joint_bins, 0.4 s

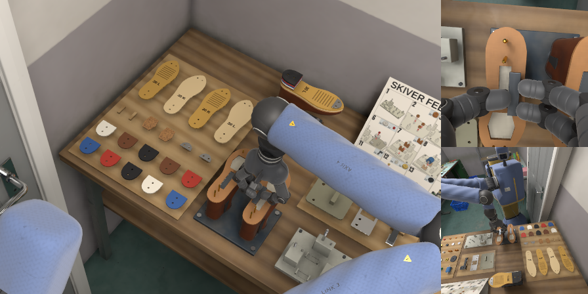R joints 135 50 -125 125 -76 23 85, 614 -309 147, 0 0 -100, 28 96 0, 6, tips 0 -16 159, 15 13 160, -15 13 161. Torso joints 501. Base. Camera -167 -329 1384, 58 10 -81, 28 -96 8

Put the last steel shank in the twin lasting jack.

129 131 127 129 126 127 126 0 128 128 128 128 128 128 128 128 128 128 128 128 128
